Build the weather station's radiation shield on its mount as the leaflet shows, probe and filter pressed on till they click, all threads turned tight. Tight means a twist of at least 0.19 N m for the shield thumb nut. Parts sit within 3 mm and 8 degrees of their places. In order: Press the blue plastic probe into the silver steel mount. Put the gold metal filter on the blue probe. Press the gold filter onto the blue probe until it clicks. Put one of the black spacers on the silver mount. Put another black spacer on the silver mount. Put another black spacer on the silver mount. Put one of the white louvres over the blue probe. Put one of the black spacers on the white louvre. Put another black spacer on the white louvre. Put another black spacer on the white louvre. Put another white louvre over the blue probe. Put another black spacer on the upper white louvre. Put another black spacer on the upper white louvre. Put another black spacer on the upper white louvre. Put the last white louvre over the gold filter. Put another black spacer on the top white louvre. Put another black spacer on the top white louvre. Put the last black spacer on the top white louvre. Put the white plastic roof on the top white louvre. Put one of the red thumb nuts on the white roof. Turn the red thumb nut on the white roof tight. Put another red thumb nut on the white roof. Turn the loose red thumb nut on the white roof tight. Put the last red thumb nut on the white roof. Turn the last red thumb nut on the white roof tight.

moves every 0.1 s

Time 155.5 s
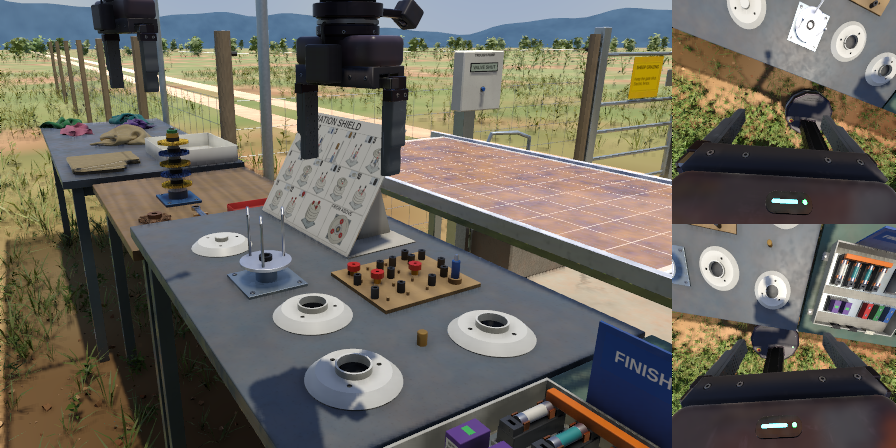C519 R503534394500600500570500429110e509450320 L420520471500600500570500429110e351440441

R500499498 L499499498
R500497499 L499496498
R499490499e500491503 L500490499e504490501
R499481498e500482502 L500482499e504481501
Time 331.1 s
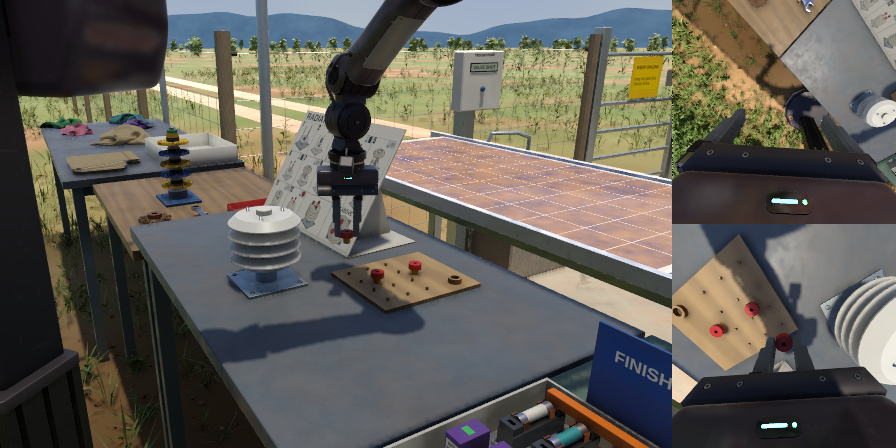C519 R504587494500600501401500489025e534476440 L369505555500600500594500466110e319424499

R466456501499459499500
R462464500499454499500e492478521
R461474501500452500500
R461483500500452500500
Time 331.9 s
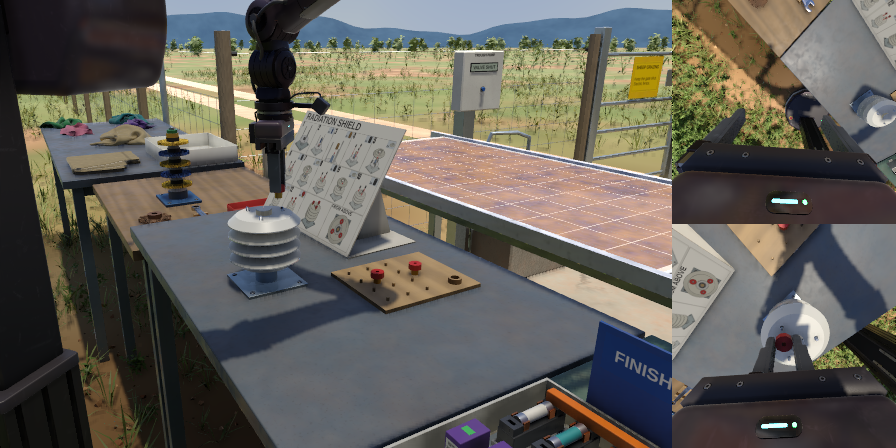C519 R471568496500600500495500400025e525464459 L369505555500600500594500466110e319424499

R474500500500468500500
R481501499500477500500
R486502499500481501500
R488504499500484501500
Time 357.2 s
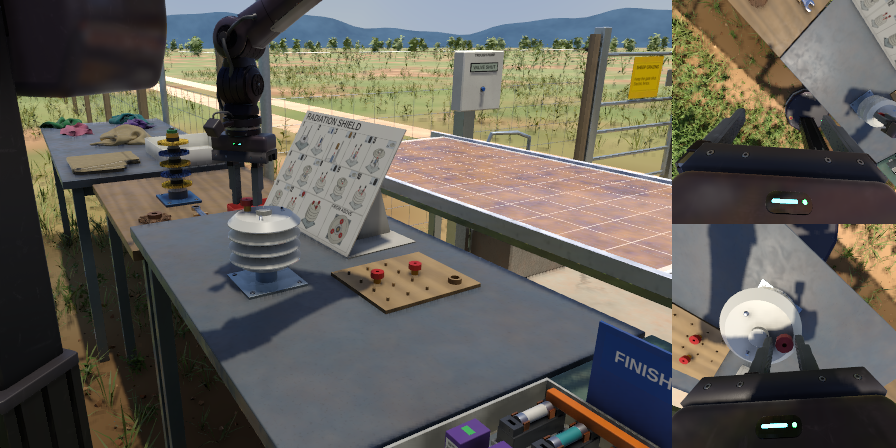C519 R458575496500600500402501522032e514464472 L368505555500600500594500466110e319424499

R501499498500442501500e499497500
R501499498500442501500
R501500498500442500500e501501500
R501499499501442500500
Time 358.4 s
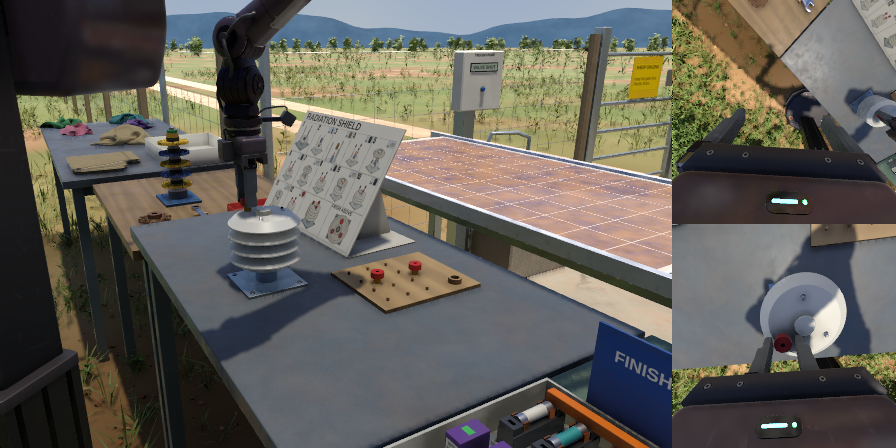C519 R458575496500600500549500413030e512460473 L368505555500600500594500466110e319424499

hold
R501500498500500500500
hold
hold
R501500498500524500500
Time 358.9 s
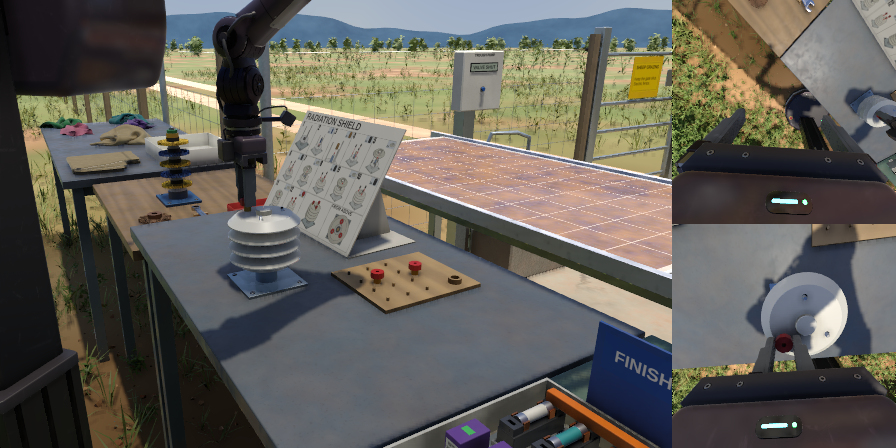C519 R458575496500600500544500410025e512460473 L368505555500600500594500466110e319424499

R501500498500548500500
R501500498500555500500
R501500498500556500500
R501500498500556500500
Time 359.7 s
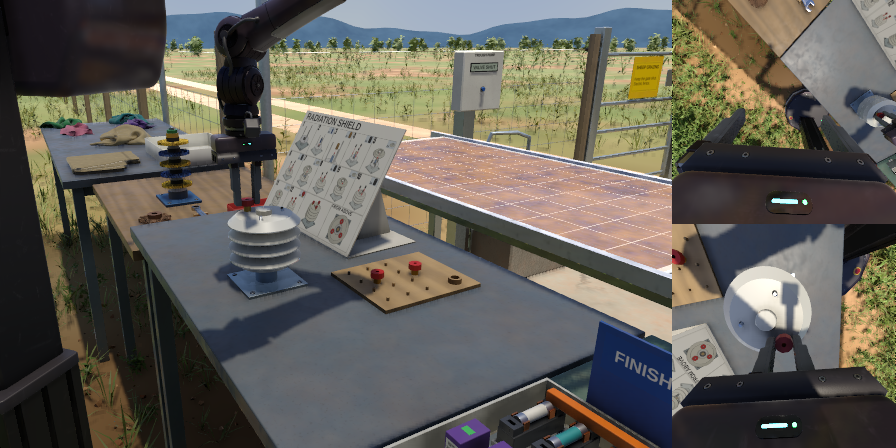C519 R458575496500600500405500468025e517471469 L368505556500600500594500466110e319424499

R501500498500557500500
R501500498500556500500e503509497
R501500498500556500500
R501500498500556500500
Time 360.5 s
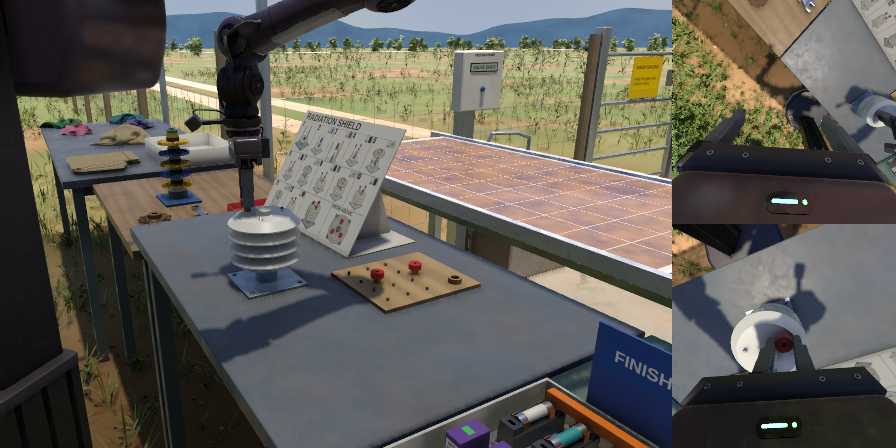C519 R458575496500600500482500598025e519478466 L368505555500600500594500466110e319424499

R501500498500554500500e499499501
R501500498500541500500e498494503
R500500498500527500500
R500500498500521500500
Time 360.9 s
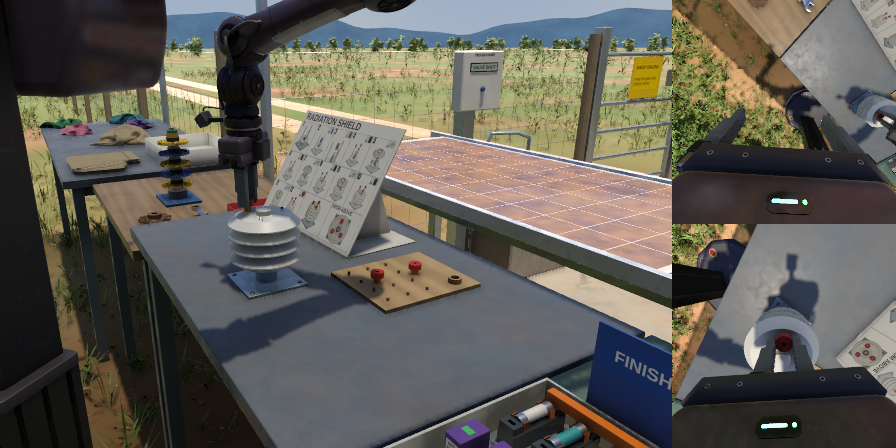C519 R458575496500600500536500593023e519478466 L369505555500600500594500466110e319424499

R500500498500520500500
R500500498500520500500
R500500499500520500500e501500500
R500499499500493500500
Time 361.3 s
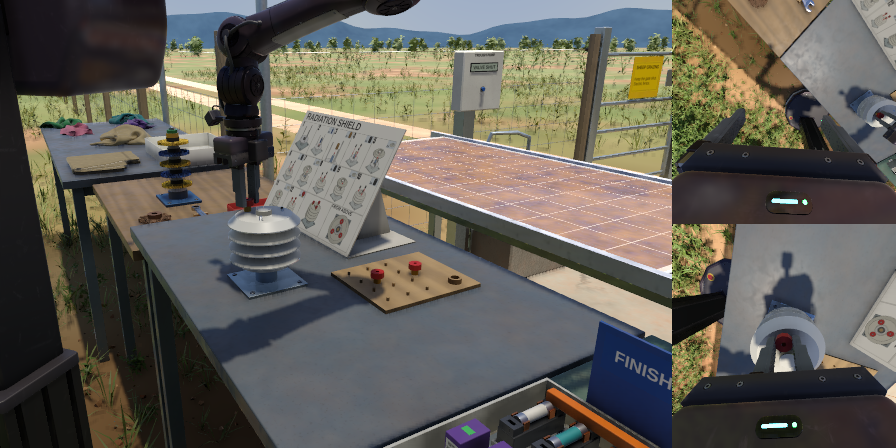C519 R458575496500600500557500582023e520479466 L368505555500600500594500466110e319424499

hold
hold
hold
hold
R500499498500506500500
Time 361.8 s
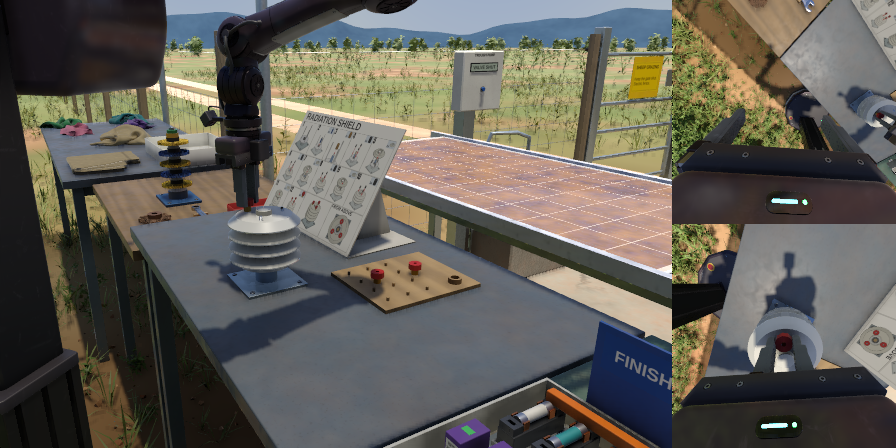C519 R458575496500600500548500588023e519479466 L369505555500600500594500466110e319424499

R500499498500514501500
R500499498500513501500e499496501
R500499499500508500500
hold
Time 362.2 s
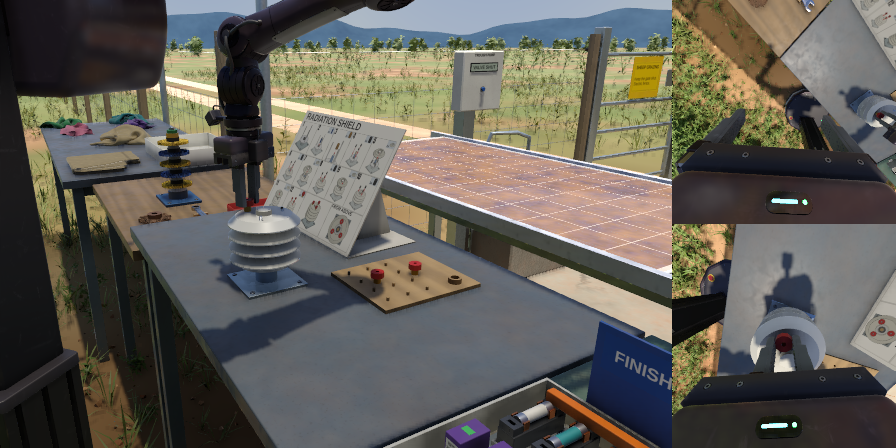C519 R458575496500600500559500581023e519478467 L369505555500600500594500466110e319424499

R500499499500503500500
hold
hold
R500499499500502500510
hold
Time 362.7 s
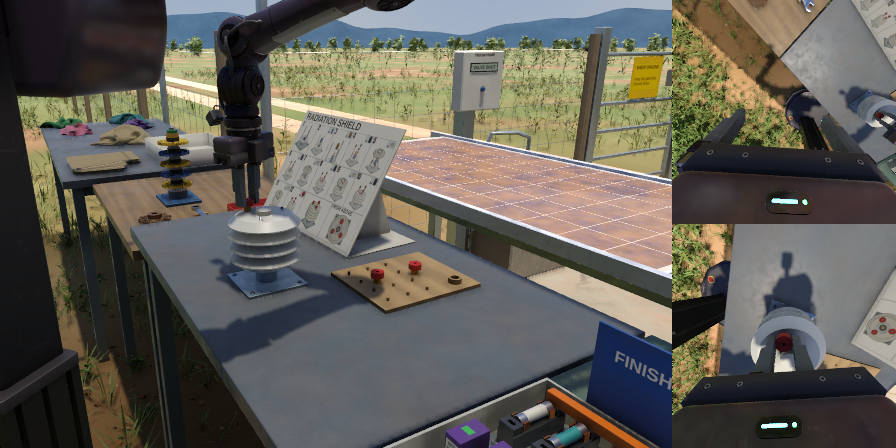C519 R458575496500600500560500580023e519478467 L369505555500600500594500466110e319424499

hold
hold
R501500498
hold
hold
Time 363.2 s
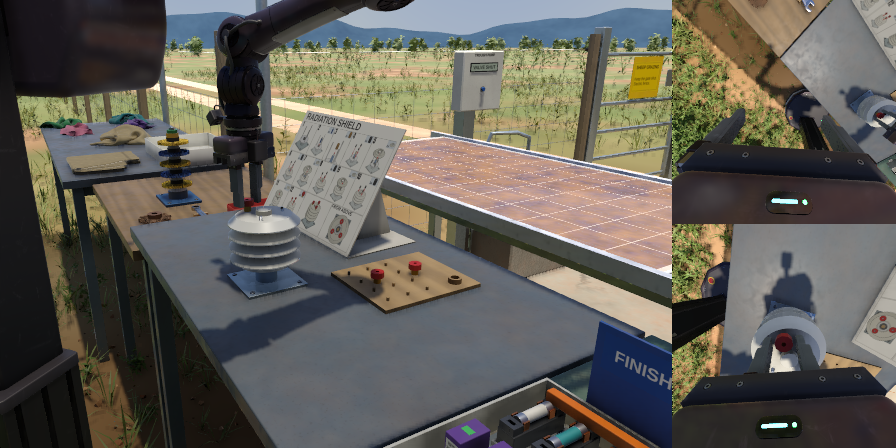C519 R458575496500600500561500579033e519478466 L368505555500600500594500466110e319424499

hold
R501492499e500491501
R503484498501497500500e502488498
R512483497501487500500
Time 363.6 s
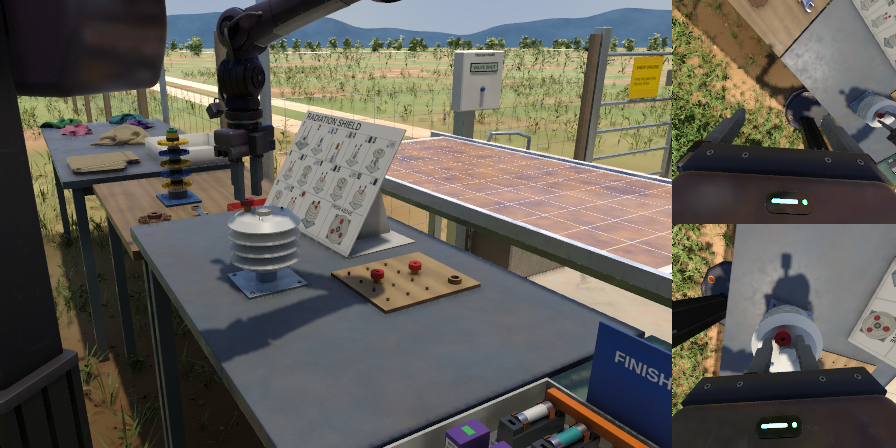C519 R459571496500600500557500582033e520475466 L368505556500600500594500466110e319424499

R525486494500476500503
R538491492500464500500
R547498491500456500500
R549503491500453500500e520490463
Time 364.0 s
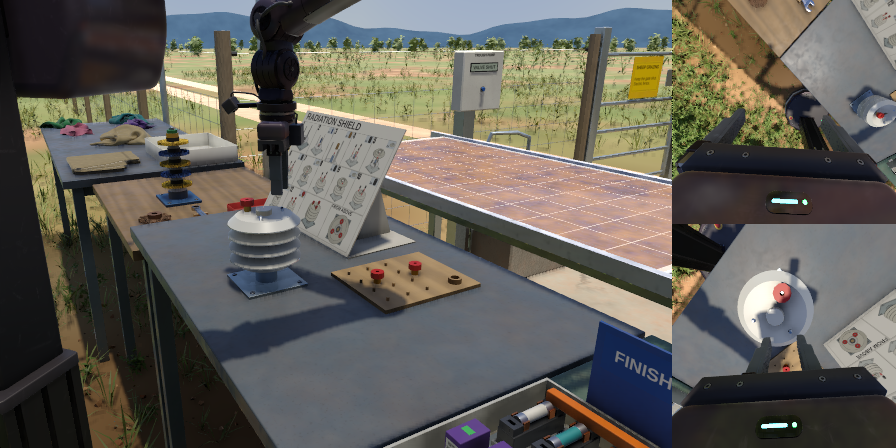C519 R477568493500600500504500600036e529470453 L369505555500600500594500466110e319424499

R548507491500452500500e515492467
R547512491500453500500e513496468
R547518491500453499500
R546526491500453499500
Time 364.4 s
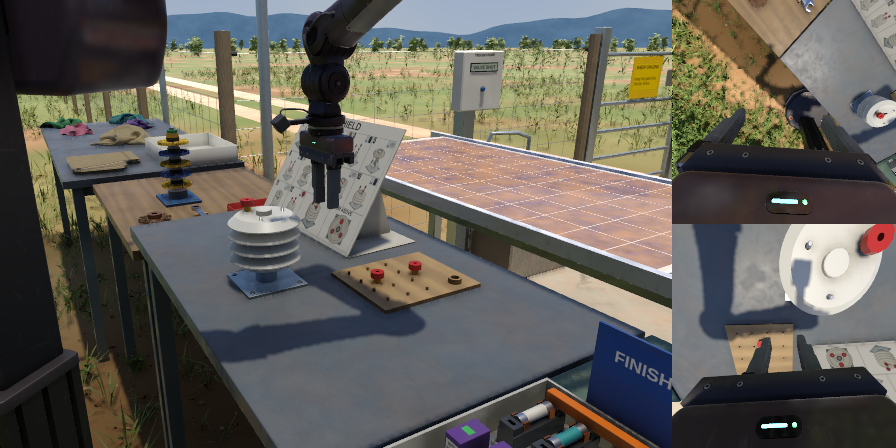C519 R498575489500600500437500578036e535468438 L369505555500600500594500466110e319423499

R545533491501455500500
R540536492501460500500e503514489 Le504500502
R533534494501466499500e501520493 Le504500502
R526531495500473499500e500522496
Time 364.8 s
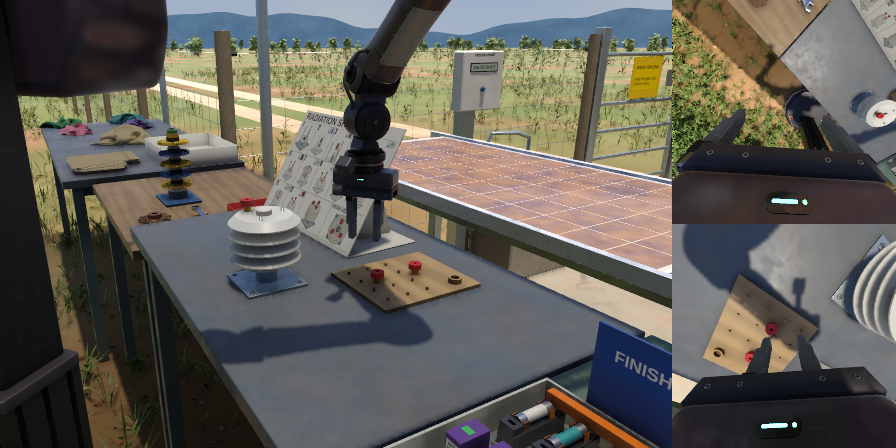C519 R515591486500600500405500532036e536474432 L369505555500600500594500466110e319424499

R519528496500480500500e499519499
R511524497501487500500e498513504
R506520498501493499500
R502512499
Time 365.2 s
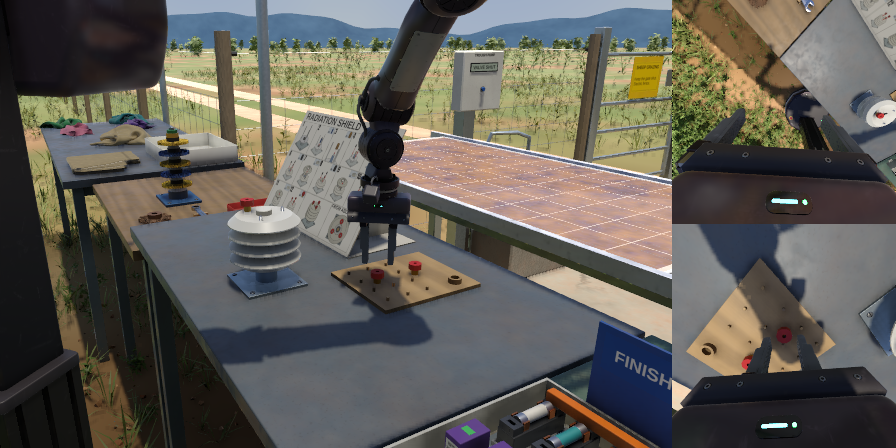C519 R520601485500600500401500515036e536481432 L369505555500600500594500466110e319424499

R500503500500499500500
R499499499
R499499499
hold
hold
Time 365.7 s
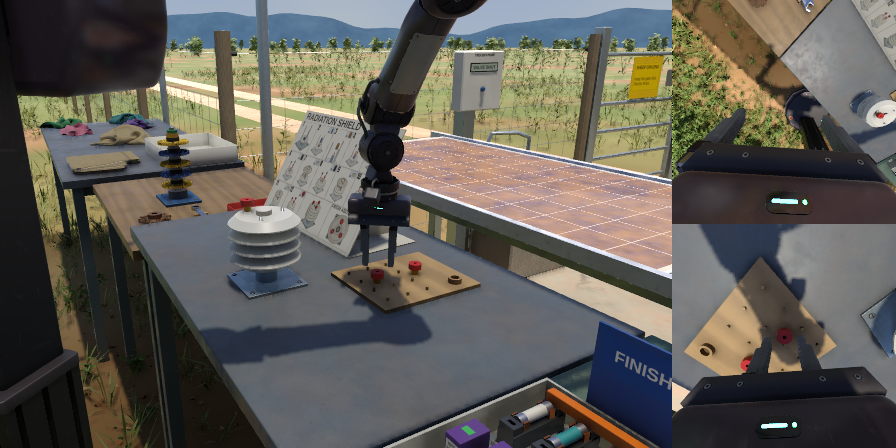C519 R520602485500600500401500515036e536481433 L369505555500600500594500466110e319424499

R498499500
hold
R498499500
hold
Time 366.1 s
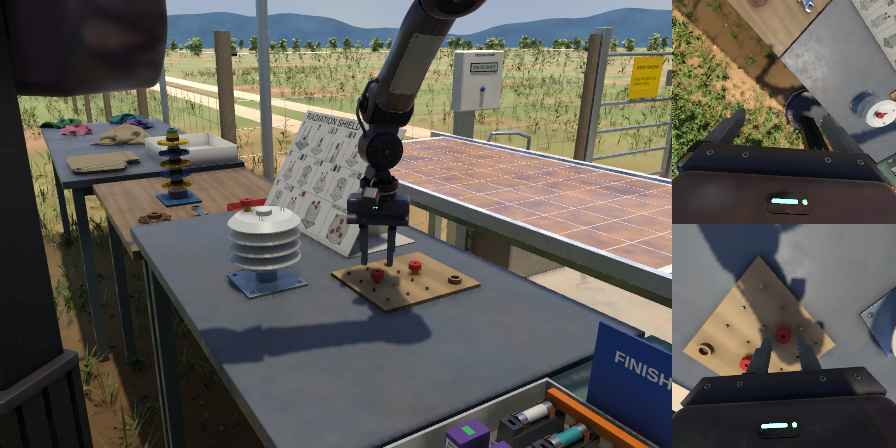C519 R519602486500600500401500515036e536481433 L369505555500600500594500466110e319424499

hold
R500505498500503500500
R500510497500505500500
R500511497500504500500
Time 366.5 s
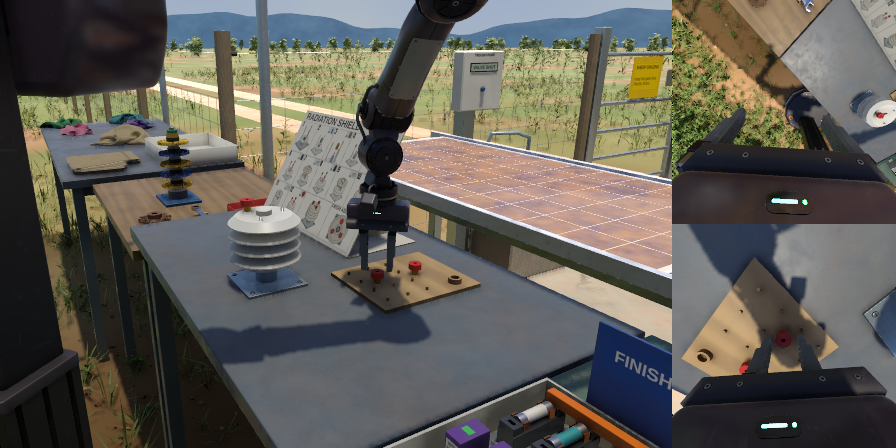C519 R519605485500600500402500519036e535482434 L369505555500600500594500466110e319424499

R500510498500502500464
R499507499
R500503500
hold
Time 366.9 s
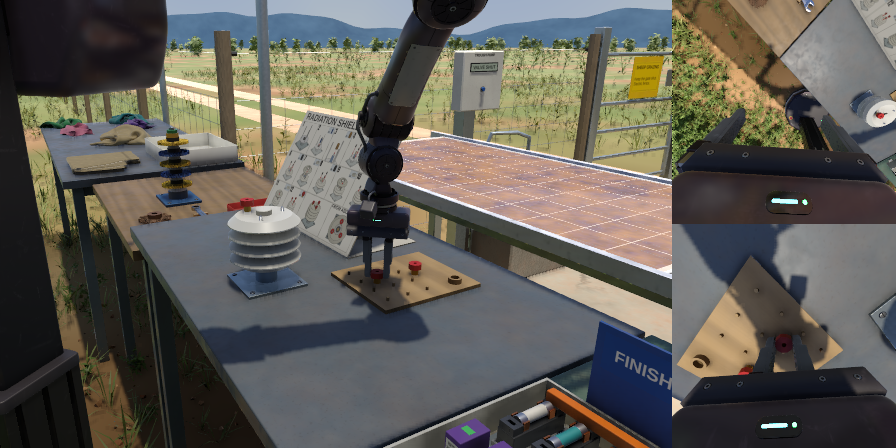C519 R519607485500600500402500520024e535484435 L369505555500600500594500466110e319424499

hold
hold
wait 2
R499489499
R497477498500497500500
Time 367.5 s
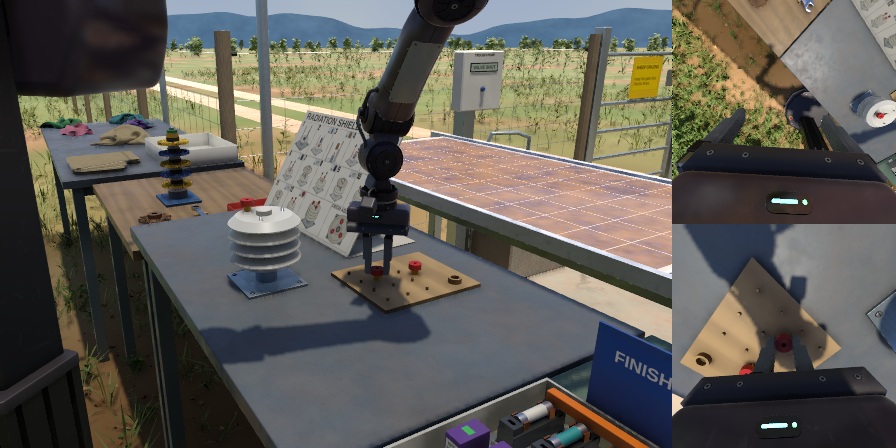C519 R519604485500600500402500520024e535483434 L369505555500600500594500466110e319424499

R489461498500487500500
R478450498500474500500
R467447498500461500500e502479496
R460449497500453499500e501479503
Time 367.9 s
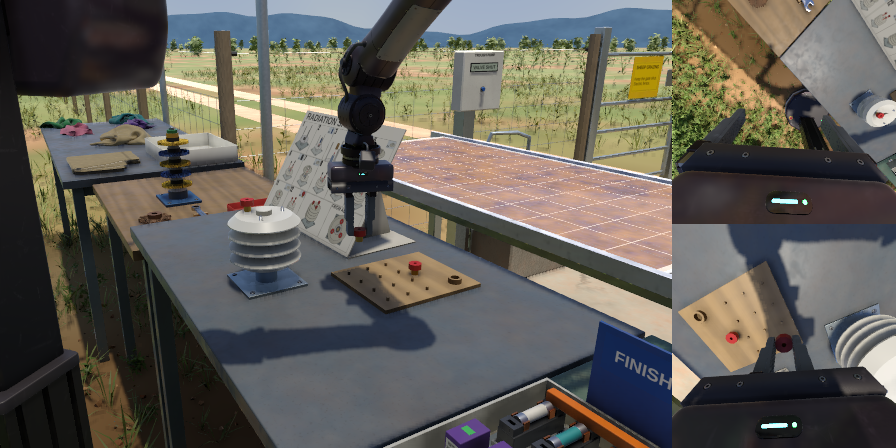C519 R508583485500600501403500474023e537475428 L369505555500600500594500466110e319423499

R457455497500449499500e498481511
R456461496499447500500
R456469496499446500500
R456477496499447500500
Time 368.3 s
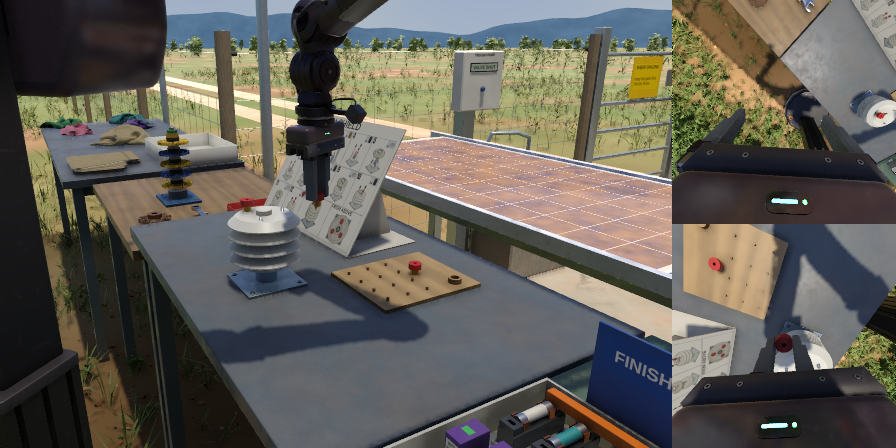C519 R489568483501600500453500412023e536468434 L369505555500600500594500466110e319424499

R456485496500447500500e489488534
R458491496500449501500e486490535
R465497496499457501500e486494532
R472501497500467500500
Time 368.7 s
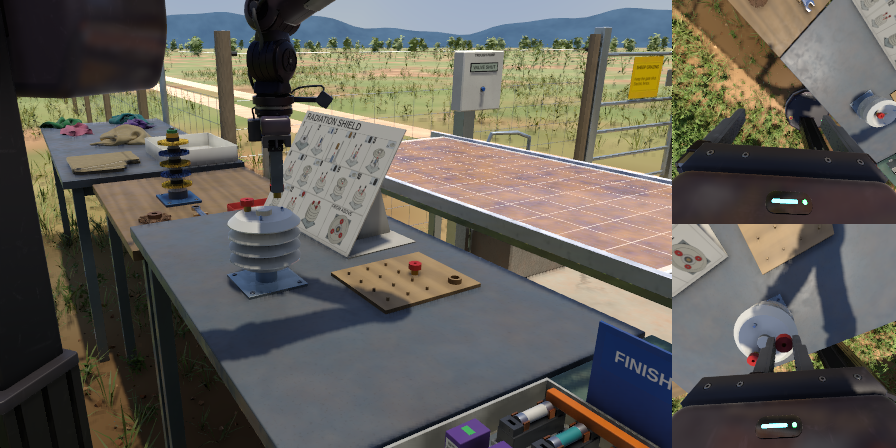C519 R472565482500600500522500402023e531464448 L368505555500600500594500466110e319424499

R479506498500475500500
R484510498500480501500
R490515498500487501500
R495517498501493500500
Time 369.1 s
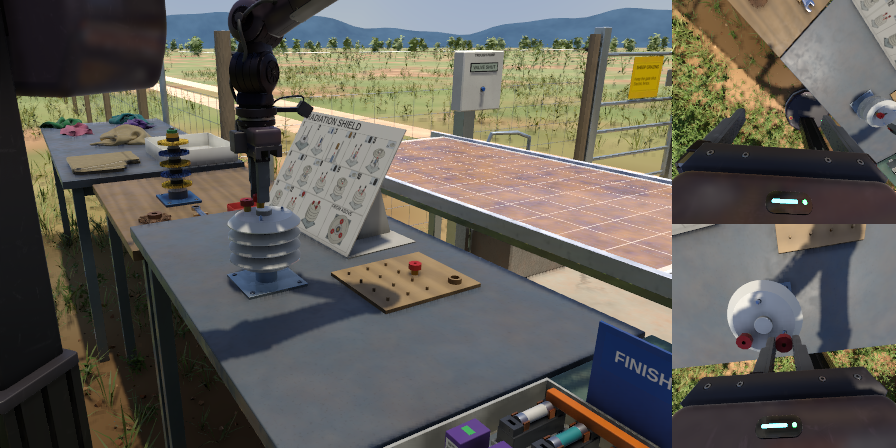C519 R466570482500600500547500412023e526466457 L368505555500600500594500466110e319424499

R498511498
hold
hold
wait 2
R501500499
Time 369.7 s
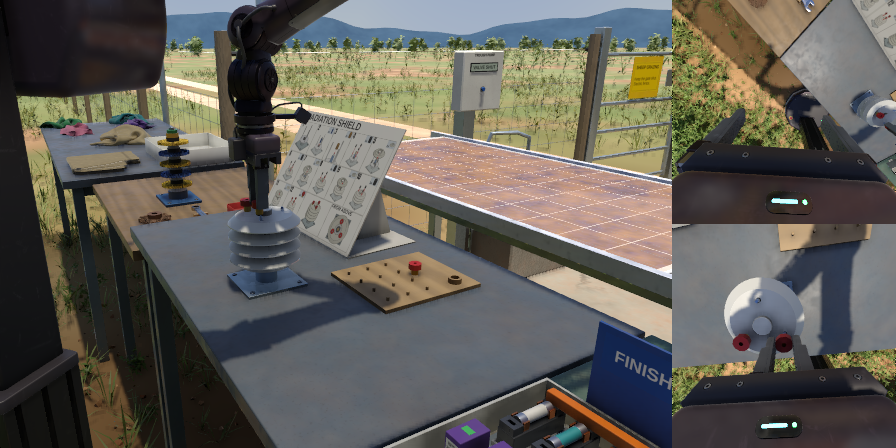C519 R466572482500600500548500412023e526467458 L368505555500600500594500466110e319424499

hold
R501500499
hold
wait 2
R500500498
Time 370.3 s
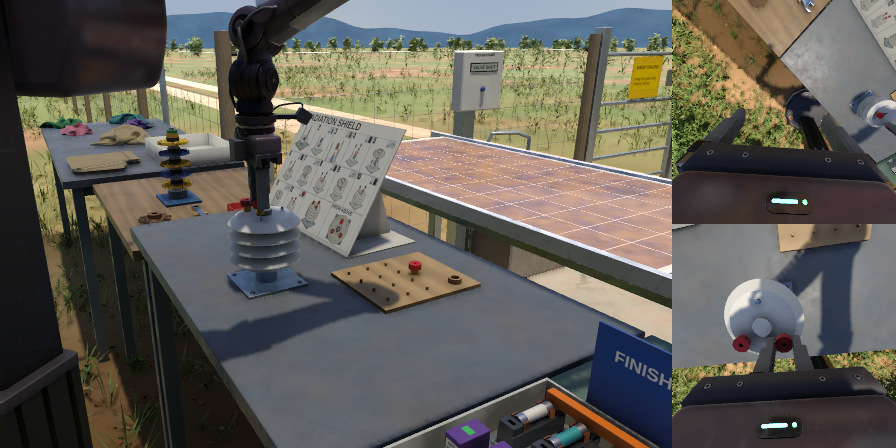C519 R466572482500600500548500412023e526467458 L369505555500600500594500466110e319424499

R501501498
hold
R500501499
R500501499
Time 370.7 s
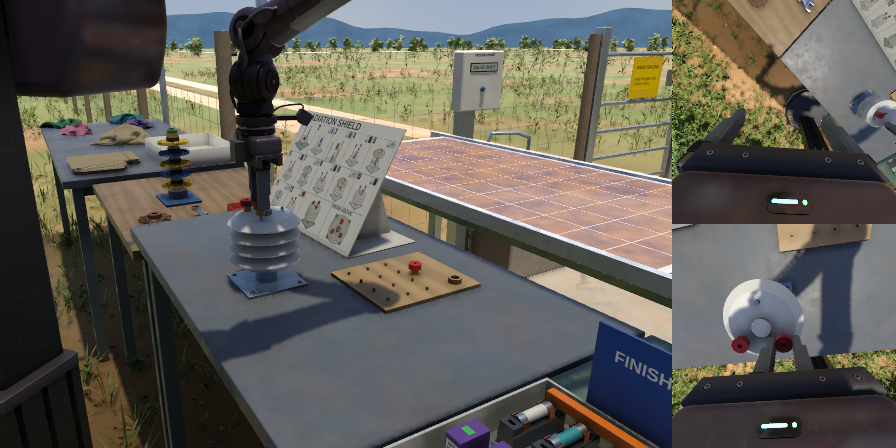C519 R466573482500600500548500412023e526468458 L369505555500600500594500466110e319424499

R500502499
R500503499
R500504499
hold
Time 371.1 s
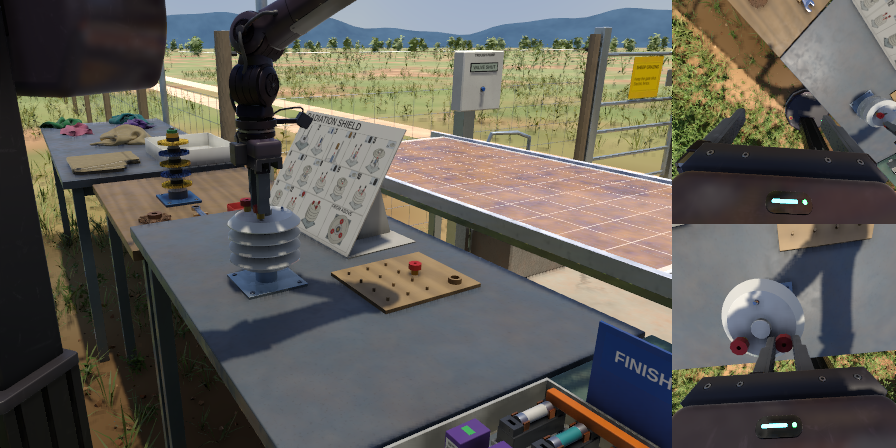C519 R466574482500600500548500412023e526468458 L368505555500600500594500466110e319424499

hold
R500501499500524500500
R500501499500549500500
R500501499500558500500e502508497 Le503500503
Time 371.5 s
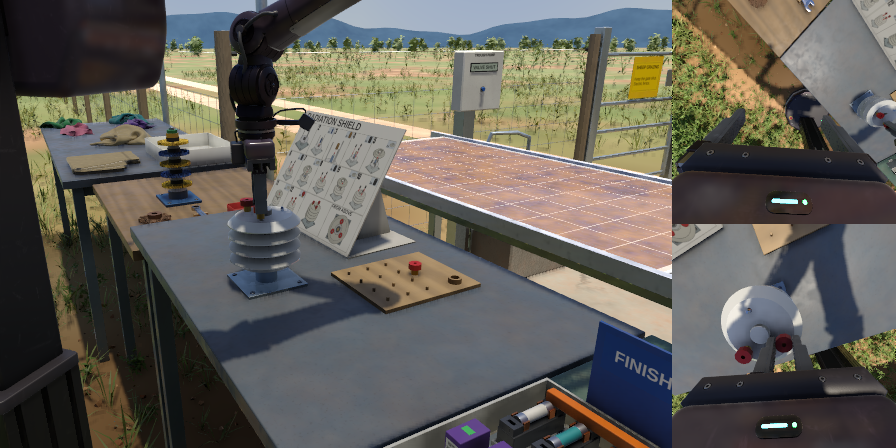C519 R466574482500600500514500401023e526470457 L368505555500600500594500466110e319424499

R500501499500559500500
R500501499500559500500
R500501498500559500500
R500501498500559500500e502506498
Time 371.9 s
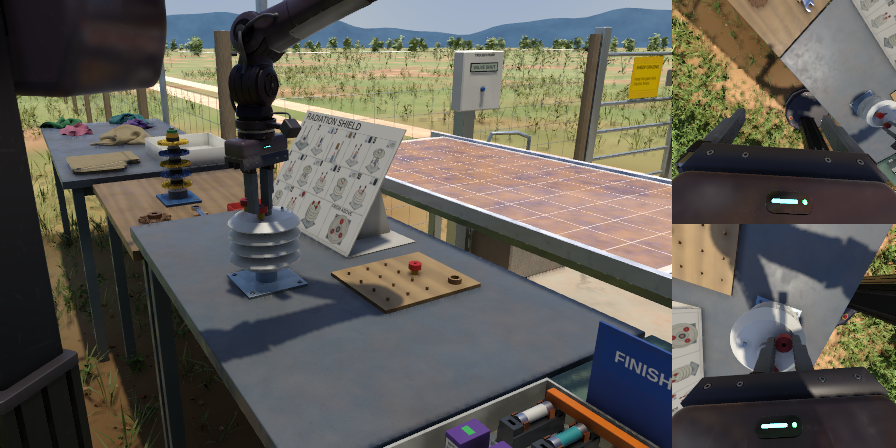C519 R466574482500600500431500427023e527474456 L369505555500600500594500466110e319424499

R500501498500558500500
R500501498500558500500
R500501498500559500500
R500501498500559500500
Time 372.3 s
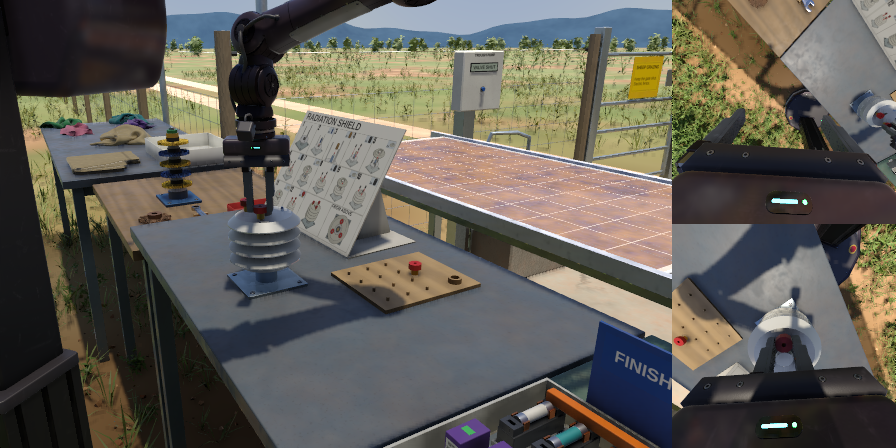C519 R466574482500600500400500507023e528477454 L368505555500600500594500466110e319424499

R500501498500559500500e501506498
R500501498500559500500
R500501498500559500500e500501500
R500501498500559500500e498496503
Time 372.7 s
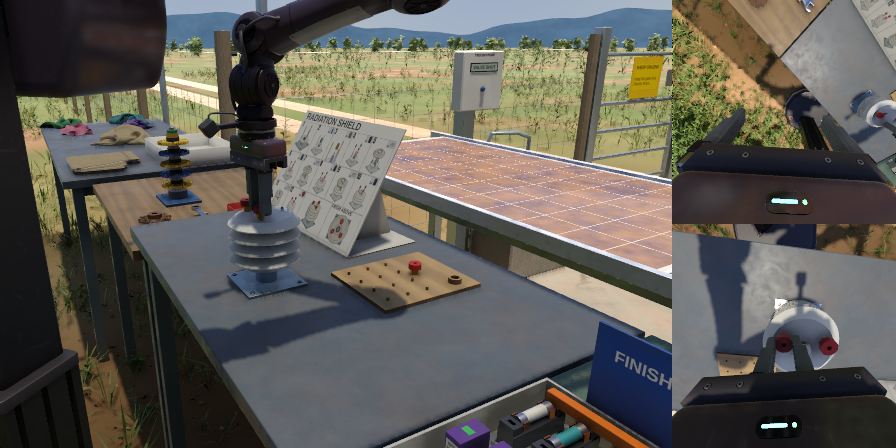C519 R466574482500600500443500582023e528479453 L368505555500600500594500466110e319424499

R500501499500558500500
R500501499500558500500
R500501499500559500500e499499502
R500501499500559500500e498495504
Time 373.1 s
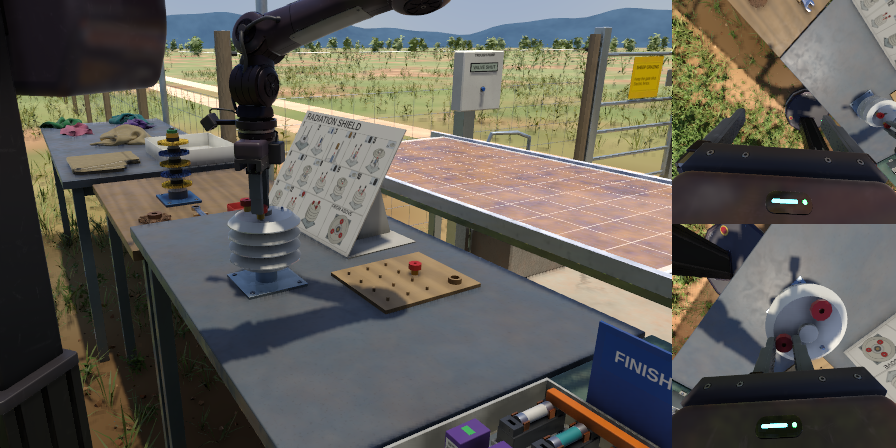C519 R466574482500600500528500596023e528479453 L369505555500600500594500466110e319424499

R500501499500558500500
R500501499500558500500e500505499
R500501499500559500500e498498503
R500501499500559500500e500497502
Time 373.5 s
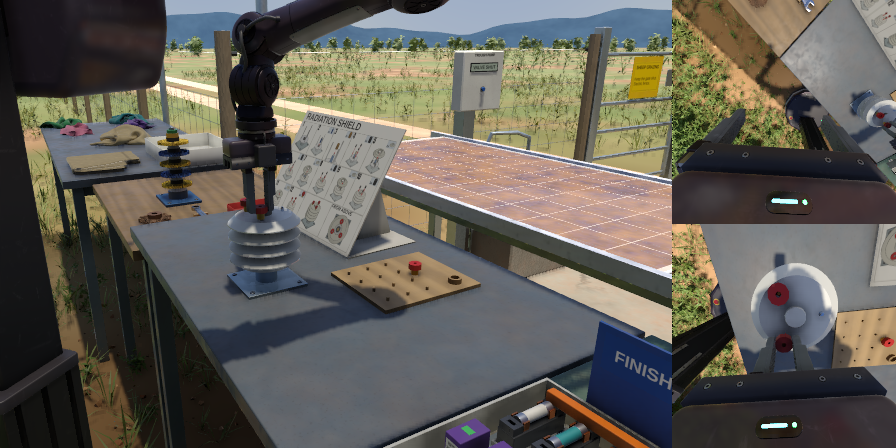C519 R466574482500600500592500538023e528479453 L369505555500600500594500466110e319424499

R500501499500554500510
R500501499500533500508
R500501499500512500500
hold
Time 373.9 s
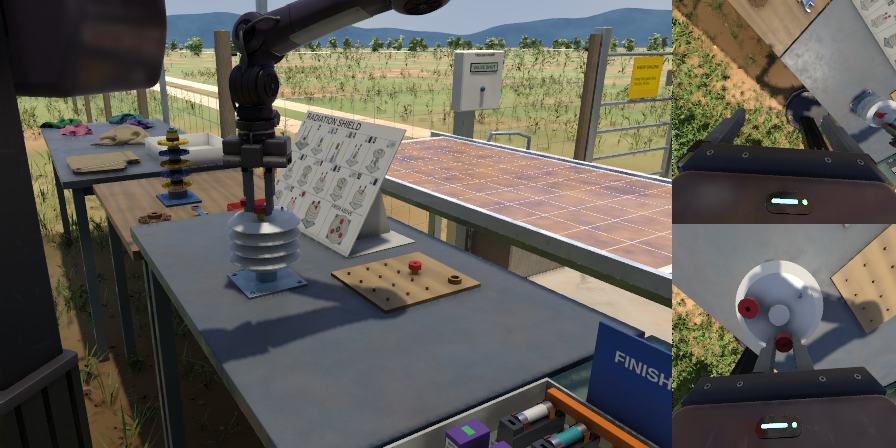C519 R466574482500600500599500487023e528480453 L369505555500600500594500466110e319424499

hold
hold
hold
hold
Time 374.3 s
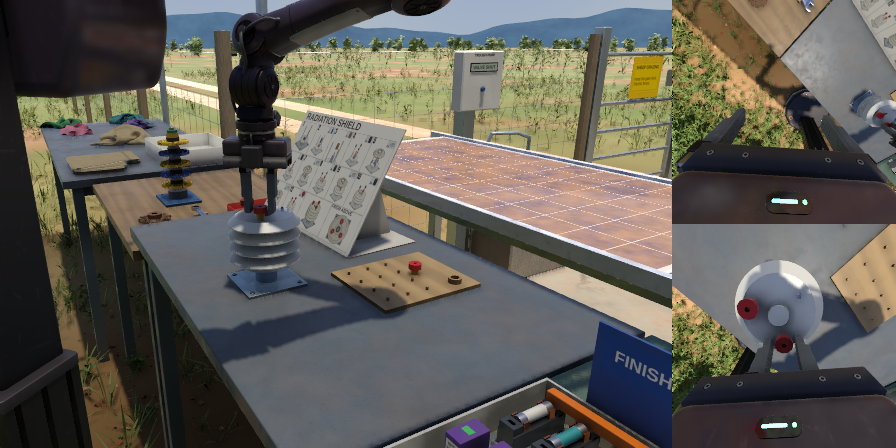C519 R466575482500600500599500487031e528480453 L369505555500600500594500466110e319424499

R500499499500495500500
R500499498500475500500
R500499498500453500500e499491504
R500499499500444500500
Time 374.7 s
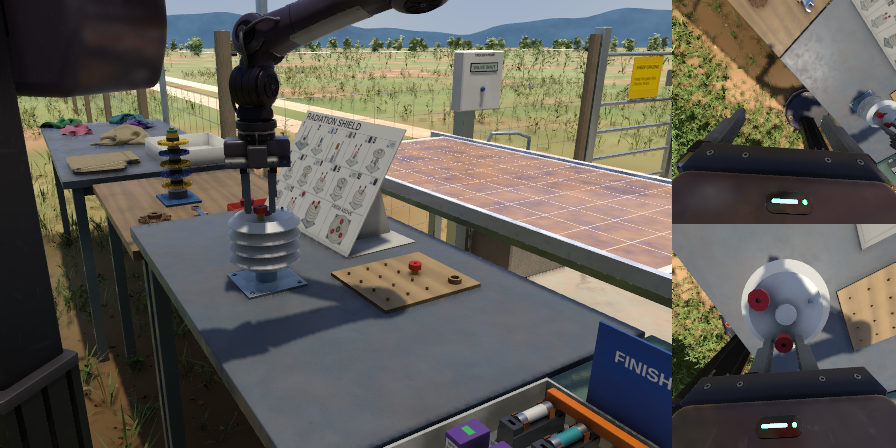C519 R466575482500600500597500524031e528478454 L369505555500600500594500466110e319424499

R500499499500443500500
R500500499500442500500
R500499499500441500500e499492504
R500499499500442500500
